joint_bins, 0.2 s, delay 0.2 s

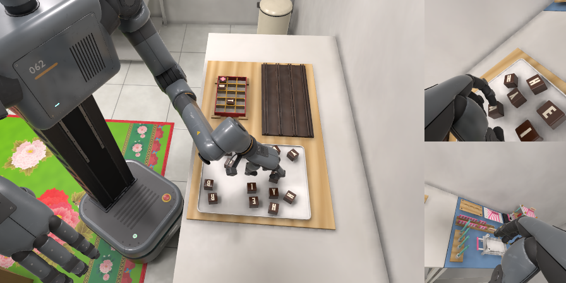R joints 28 76 17 119 -102 102 -148, 461 -258 455, 1 -1 -100, 100 0 1, 96, tips 17 -13 122, 29 106 123, 6 107 125, -18 107 121. L joints 15 12 -27 95 -17 -85 62, 594 198 61, -1 1 -100, -84 -54 0, 21, tips 18 -20 107, 26 -72 109, 6 -43 75, -13 -40 66. Torso joints 711. Camera 731 -229 890, -34 44 -83, 82 57 -3

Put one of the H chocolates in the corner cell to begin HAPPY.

129 128 128 128 128 128 128 255 128 128 128 128 128 128 128 128 128 128 128 128 150 127 116 101 140 135 140 55 128 128 128 128 128 128 128 128 128 128 128 128 128
